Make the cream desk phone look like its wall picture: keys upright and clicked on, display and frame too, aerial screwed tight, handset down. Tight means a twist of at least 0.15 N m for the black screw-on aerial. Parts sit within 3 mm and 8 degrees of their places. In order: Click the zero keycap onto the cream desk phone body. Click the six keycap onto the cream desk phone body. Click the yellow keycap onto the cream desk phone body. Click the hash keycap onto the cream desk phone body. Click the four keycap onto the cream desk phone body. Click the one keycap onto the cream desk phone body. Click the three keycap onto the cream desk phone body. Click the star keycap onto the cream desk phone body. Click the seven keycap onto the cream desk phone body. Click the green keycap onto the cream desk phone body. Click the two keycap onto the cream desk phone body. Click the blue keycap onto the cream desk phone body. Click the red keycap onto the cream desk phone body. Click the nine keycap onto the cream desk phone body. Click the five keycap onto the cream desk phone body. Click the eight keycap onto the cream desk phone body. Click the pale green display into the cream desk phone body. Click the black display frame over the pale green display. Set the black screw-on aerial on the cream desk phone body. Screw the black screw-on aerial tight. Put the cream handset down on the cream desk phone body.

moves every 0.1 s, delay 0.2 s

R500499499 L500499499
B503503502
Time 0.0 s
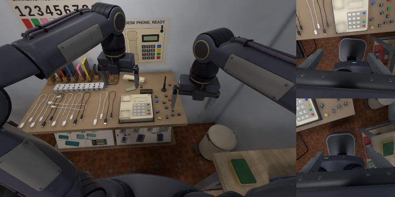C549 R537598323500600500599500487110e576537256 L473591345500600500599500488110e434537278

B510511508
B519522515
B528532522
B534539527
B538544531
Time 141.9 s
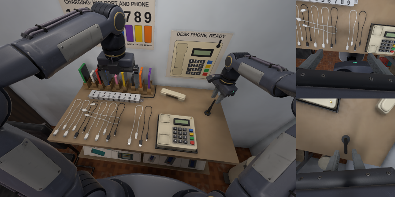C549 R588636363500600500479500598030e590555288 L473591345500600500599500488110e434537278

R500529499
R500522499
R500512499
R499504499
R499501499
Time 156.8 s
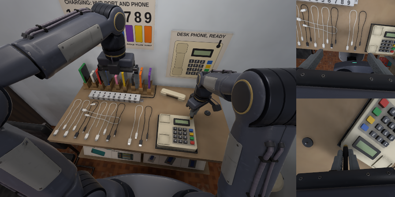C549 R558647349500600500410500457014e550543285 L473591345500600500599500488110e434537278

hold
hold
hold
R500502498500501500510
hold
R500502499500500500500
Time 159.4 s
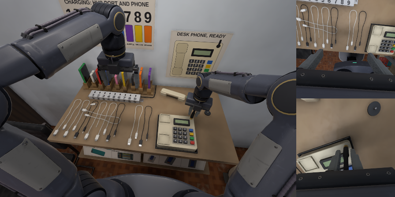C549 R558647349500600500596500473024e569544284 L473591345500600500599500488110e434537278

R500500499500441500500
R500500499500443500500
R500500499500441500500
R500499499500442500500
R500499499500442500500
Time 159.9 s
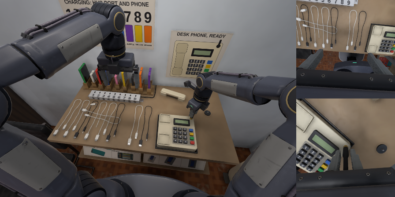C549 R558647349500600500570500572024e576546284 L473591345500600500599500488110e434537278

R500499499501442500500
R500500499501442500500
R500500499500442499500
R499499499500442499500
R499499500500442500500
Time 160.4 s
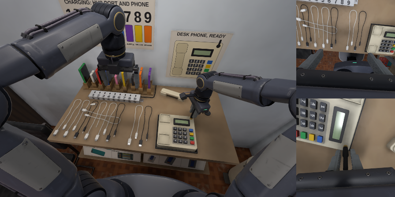C549 R558647349500600500469500595024e582549285 L473591345500600500599500488110e434537278

R500500499500442500500
R500500499500442500500
R500499499500442500500
R500499499500454500476
R500499499500478500500
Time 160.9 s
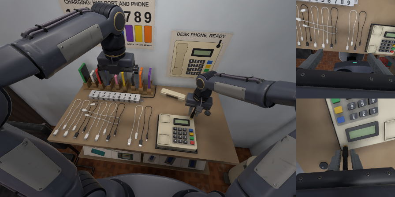C549 R558647349500600500402500518024e588552285 L473591345500600500599500488110e434537278

hold
hold
hold
hold
R500500499500513500500
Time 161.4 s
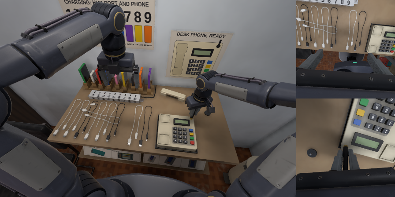C549 R558647349500600500403500476014e591554286 L473591345500600500599500488110e434537278

R500501499500536500500
R499501499500552500500
R499502499500558500500
R499502499501559500500
R499502499501559501500
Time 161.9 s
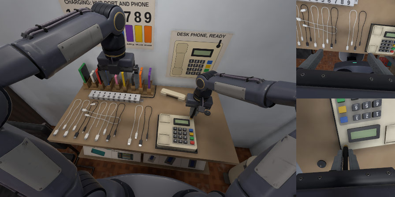C549 R558647349500600500405500530014e588552286 L473591345500600500599500488110e434537278

R499502499500559501500
R499502499500559500500
R499502499500559500500
R499502499500559501500
R499502499500558500500
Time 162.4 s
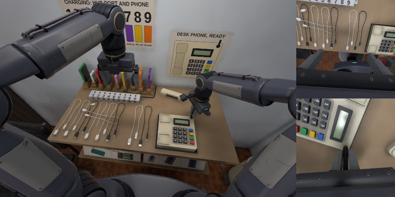C549 R558647349500600500482500598014e582549285 L473591345500600500599500488110e434537278

R499502500500559500500
R499502500501559500500
R499502500501558500500
R499502500501558501500
R499502500501559500500
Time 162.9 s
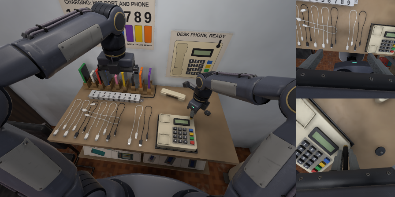C549 R558647349500600500578500563014e575546285 L473591345500600500599500488110e434537278

R499502500500559500500
R500502500501558501500
R500502500501559500500
R500502500500557500500
R500502500501558500500
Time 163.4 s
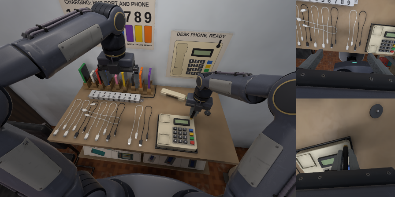C549 R558647349500600500592500461014e569544285 L473591345500600500599500488110e434537278

R500502500501559500500
R500502500500559500500
R500502500500560500500
R500502499501558500500
R500502499500557500500
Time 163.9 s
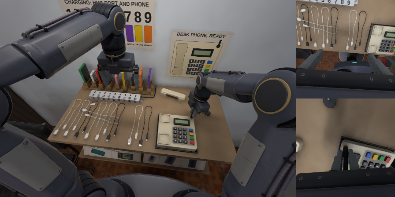C549 R558647349500600500509500400014e560543285 L473591345500600500599500488110e434537278

R500502499500559500500
R500502499500559500500
R500502499500546500500
R500502499500524500500
hold
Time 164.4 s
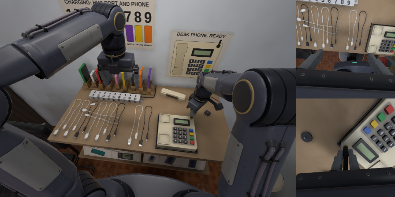C549 R558647349500600500419500442014e550543285 L473591345500600500599500488110e434537278

R500502499500502500500
hold
hold
R500502499500514500500
R500502499500527500500
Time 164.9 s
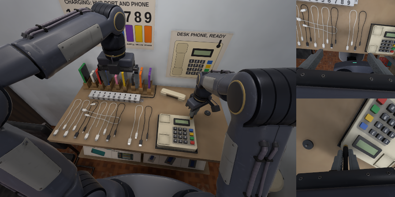C549 R558647349500600500412500452013e547543286 L473591345500600500599500488110e434537278

R500502499500531500500
R500502499500530500500e480504504
R500502498500520500500
hold
hold
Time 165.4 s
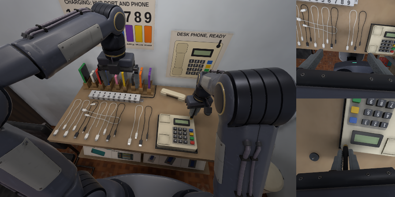C549 R558647349500600500400500494014e542544286 L473591345500600500599500488110e434537278

R500502498500501500522
hold
hold
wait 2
R500500499
R500498499
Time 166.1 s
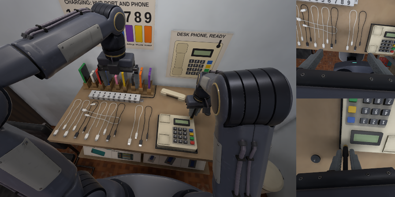C549 R558648349500600500400500497026e540544287 L473591345500600500599500488110e434537278

R500490499e493500497
R500480499e490498493
R499471499e494495489
R500466499
R501461499
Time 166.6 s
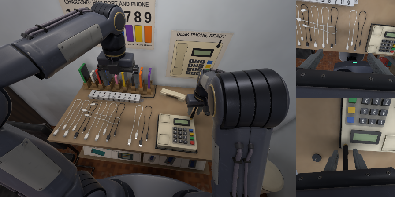C549 R558644349500600501400500497036e538544285 L473591345500600500599500488110e434537277

R500461500500497500504
R496475509499481500500
R493494518499463500506
R493504521500453500500
R493504519500451500509
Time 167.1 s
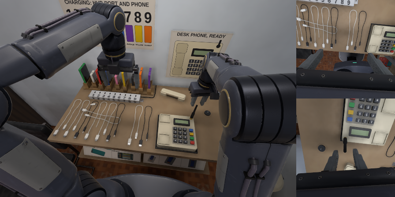C549 R558626351500600501401500486036e540540279 L473591345500600500599500488110e434537278

R493503518501450500500
R493503518501451500500
R493503519500451500500
R493503519500451500505
R493503518500451500500
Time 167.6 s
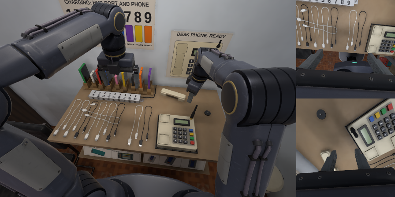C549 R554628361500600500449500414045e546544287 L473591345500600500599500488110e434537278

R493503518500450500500
R493503518500451500500
R493504518500451501500
R493503519501450501500
R493503519501450500503
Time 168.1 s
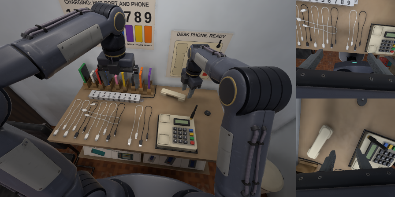C549 R550630372501600500537499407050e550550296 L473591345500600500599500488110e434537277

R493504518500451500500
R493505518500451500500
R493505518500450500500
R493505517501452500500
R493507517501451500500
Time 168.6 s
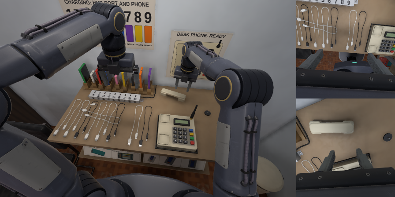C549 R546632382500600500596500473053e554558306 L473591345500600500599500488110e434537277

R494508517500451500500
R494509516500451500500
R494510515500452500500
R494512514501457500500
R495514513501464500500
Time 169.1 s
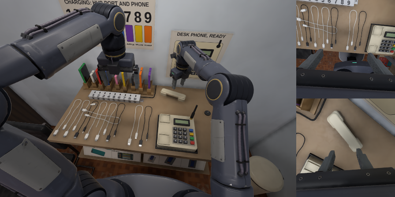C549 R543637392500600500581500559053e555569315 L473591345500600500599500488110e434537277

R497509508501479500500
hold
R500499499500499500500
hold
hold
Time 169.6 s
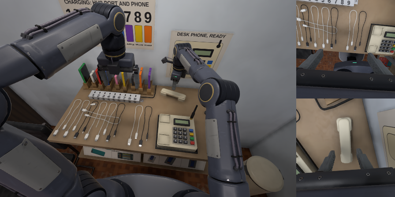C549 R541642397500600500541500591053e554577320 L473591345500600500599500488110e434537277

R500510499500502500500
R500520499
R501525499500502500500
R501525499
R500525499
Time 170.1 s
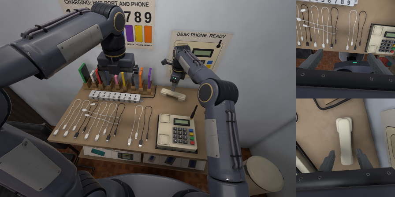C549 R541646398500600500542500591053e554579321 L473591345500600500599500488110e434537277

R500524499
R500518499
R500511499
hold
R501501498
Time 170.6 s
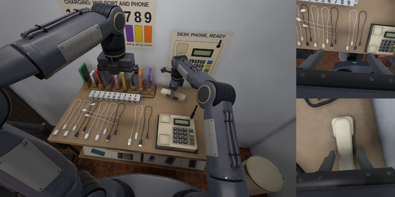C549 R541659397500600500543500590053e554582322 L473591345500600500599500488110e434537277

hold
R500499499501500500460
R500499499501500500460
R500499499500500500460
hold
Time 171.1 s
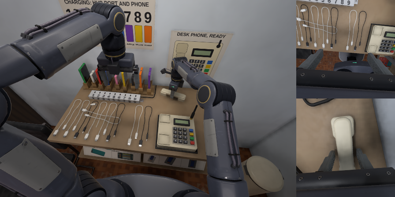C549 R541660397500600500543500590053e554582322 L473591345500600500599500488110e434537277

R500499499500500500460
R500499499500500500490
R500499499500500500490
R500499499500500500490
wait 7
R500499498
hold
hold
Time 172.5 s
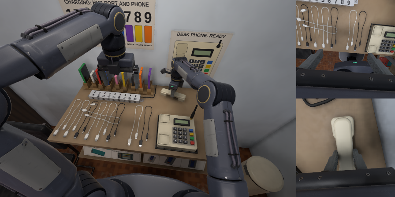C549 R541660398500600500543500590035e554582322 L473591345500600500599500488110e434537277

hold
R501493499
R500486496500501500500
R495478483500509500500
R490474467500518500500
R486471454500526500500
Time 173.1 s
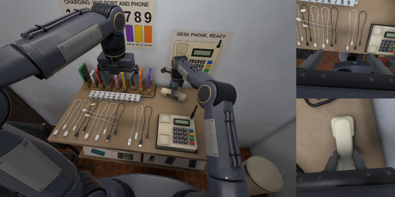C549 R541658397500600500544500590035e554581321 L473591345500600500599500488110e434537277

R484472447500531500500e494450461
R483476443500534500500
R482482439499535500500
R482490439499534500500
R482497439499534500500
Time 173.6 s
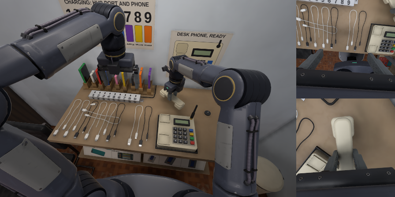C549 R533644373500600501581499559035e553555303 L473591345500600500599500488110e434537277

R481502439500534500500
R483506443500532501500
R486510454499524501500
R491511468499515500500
R496507484500507500500
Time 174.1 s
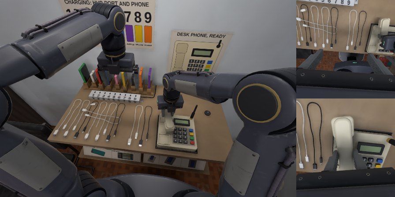C549 R523643342500600501600500500035e550541282 L473591345500600500599500488110e434537278

hold
hold
hold
hold
hold
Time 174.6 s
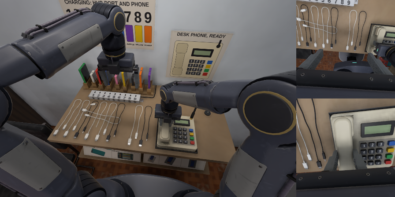C549 R521647334500600501599500486035e548539278 L473591345500600500599500488110e434537278

R500504499
R500508499
R500509499
R500507499
R500505499500500500500
R500504499
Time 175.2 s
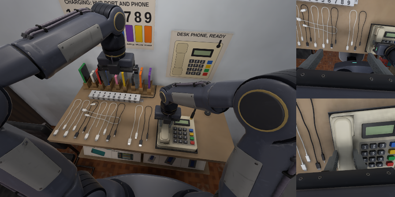C549 R521650334500600500599500487035e548540280 L473591345500600500599500488110e434537278

R500502499
hold
hold
R501501499500500500515
hold
hold
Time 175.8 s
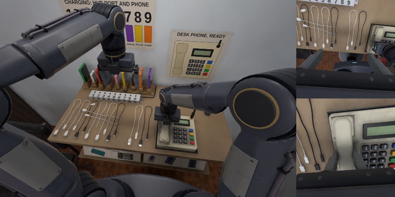C549 R521652334500600500599500487035e547541281 L473591345500600500599500488110e434537278

R500500499
R500493499
R500483499
R501470498500500500505
R502458496
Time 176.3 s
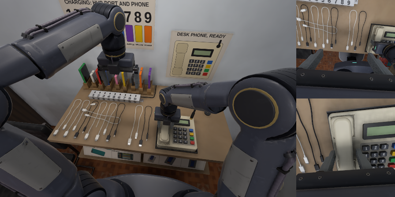C549 R521651334500600500599500487050e547540281 L473591345500600500599500488110e434537278

R503448494500500500505
R504439493
R505436491
R507437488
R509451483
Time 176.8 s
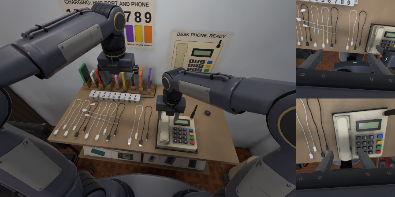C549 R522628332500600500599500487060e555536269 L473591345500600500599500488110e434537278

R512475478
R511491480
hold
R501500497
hold
